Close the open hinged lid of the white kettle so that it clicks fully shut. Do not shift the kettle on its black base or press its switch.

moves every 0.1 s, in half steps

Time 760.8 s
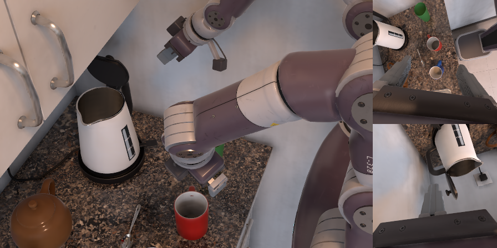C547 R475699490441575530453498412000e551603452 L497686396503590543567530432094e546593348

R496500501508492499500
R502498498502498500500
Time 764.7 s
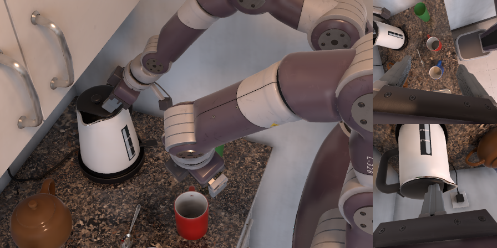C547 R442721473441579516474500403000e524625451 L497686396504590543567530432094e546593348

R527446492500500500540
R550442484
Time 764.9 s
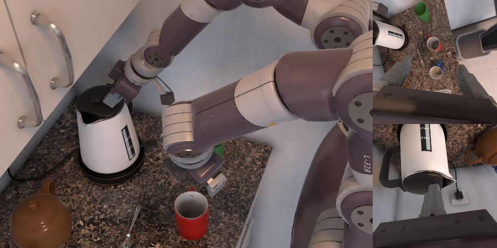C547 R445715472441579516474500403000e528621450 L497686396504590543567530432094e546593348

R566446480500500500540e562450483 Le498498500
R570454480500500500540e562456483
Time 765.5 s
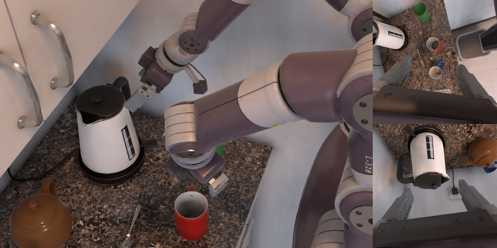C547 R462704467441579516474500403094e544609445 L497686396503590543567530432094e546593348

hold
hold
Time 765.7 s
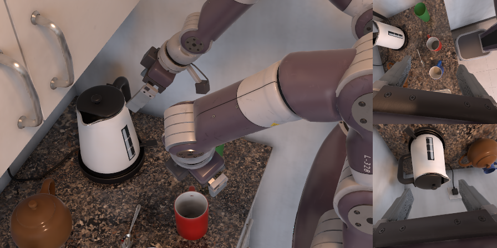C547 R463704467441579516474500403094e545609445 L497686396504590543567530432094e546593348

hold
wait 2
R504496499
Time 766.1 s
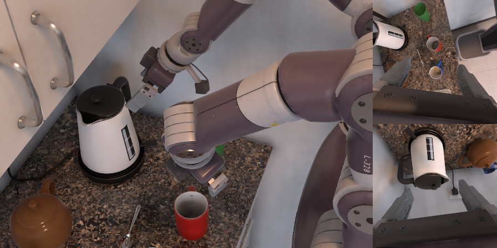C547 R463704467441579516474500403094e545609445 L497686396503590543567530432094e546593348

hold
R504496499
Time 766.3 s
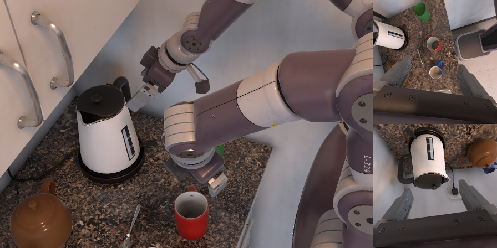C547 R463704467441579516474500403094e545609445 L497686396503590543567530432094e546593348

hold
hold
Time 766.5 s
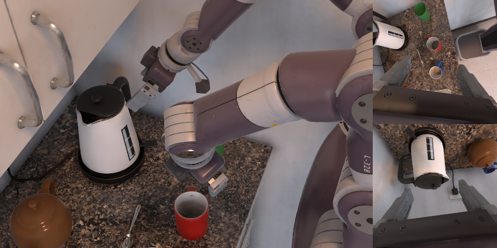C547 R463703467441579516474500403094e545609445 L497686396503590543567530432094e546593348

hold
hold
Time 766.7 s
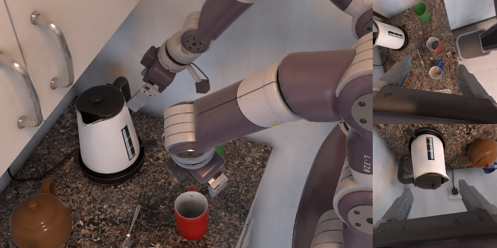C547 R463703467441579516474500403094e545609445 L497686396503590543567530432094e546593348

hold
hold
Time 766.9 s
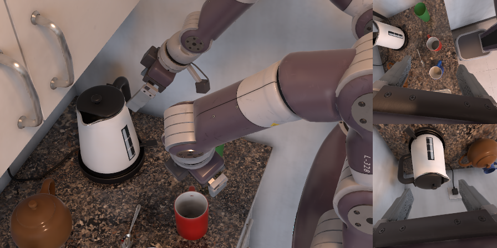C547 R463703467441579516474500403094e545609445 L497686396503590543567530432094e546593348

hold
hold
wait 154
done
